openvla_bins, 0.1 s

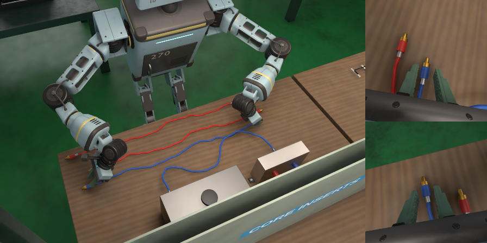R -374 241 1229, -58 65 49, -39 -76 52, 29. L 358 -11 1445, 49 31 82, 41 74 -53, 29. Base. Camera 2015, 3 -59 -81

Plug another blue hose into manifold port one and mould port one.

126 132 133 128 128 128 68 129 131 133 128 128 128 68 128 128 128
